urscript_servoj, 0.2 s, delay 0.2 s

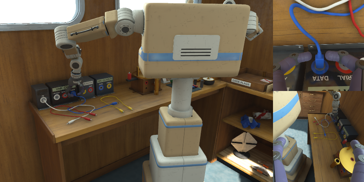R joints 72 43 -35 105 -83 42 142, 319 -117 451, -26 86 -44, 93 34 11, 126, tips 0 -74 146, 0 74 147. L joints 36 74 -63 83 -49 -18 31, 340 577 47, 23 14 -96, -52 86 0, 23, tips 0 20 130, 0 -20 130. Torso joints 622. Base. Camera -967 343 562, 93 -11 -35, -11 -99 2
servoj([1.2510, 0.7559, -0.6176, 1.8405, -1.4443, 0.7311, 2.4753]) # right
rq_move(0) # right
set_thumb([0.000, -0.074, 0.146]) # right
set_index([0.000, 0.074, 0.147]) # right
servoj([0.6229, 1.2981, -1.1013, 1.4554, -0.8470, -0.3158, 0.5406]) # left
rq_move(208) # left
set_thumb([0.000, 0.020, 0.130]) # left
set_index([0.000, -0.020, 0.130]) # left
set_torso([0.622])
set_base([0.000, 0.000, 0.0000])

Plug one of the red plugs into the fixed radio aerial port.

servoj([0.6160, 1.3563, -1.0896, 1.5607, -0.8722, -0.3314, 0.5996]) # left
rq_move(202) # left
set_thumb([0.000, 0.022, 0.130]) # left
set_index([0.000, -0.022, 0.130]) # left
